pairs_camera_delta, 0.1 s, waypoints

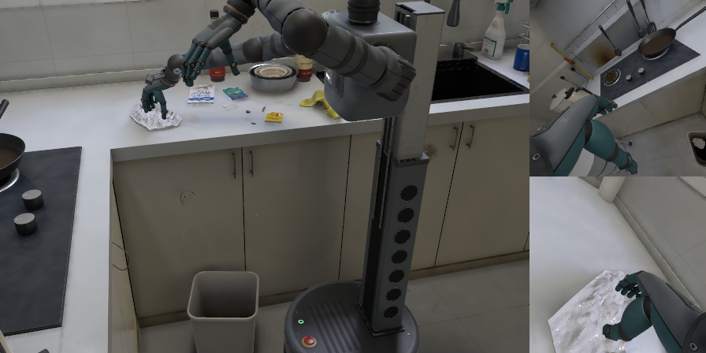R -374 -221 1823, -4 84 54, -79 -36 50, 66, tips 15 6 124, 21 87 126, 4 87 125, -12 88 122, -27 90 109. L -120 -232 1210, 0 86 51, 90 -22 37, 96, tips 15 12 123, 21 -106 124, 4 -106 125, -13 -107 122, -28 -104 102. Camera 1543, 0 -86 -51

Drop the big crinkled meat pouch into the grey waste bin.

R: position x=+0 y=+3 z=+1 rotation rx=-0.6 ry=-0.5 rz=-0.4 grip=-1 thumb thumb_x=+0 thumb_y=+1 thumb_z=+0 index index_x=+0 index_y=+0 index_z=+0 middle middle_x=+0 middle_y=+0 middle_z=+0 ring ring_x=+0 ring_y=+0 ring_z=+0 little little_x=+0 little_y=+0 little_z=+0 | L: position x=+0 y=+0 z=+0 rotation rx=+0.0 ry=+0.5 rz=+0.3
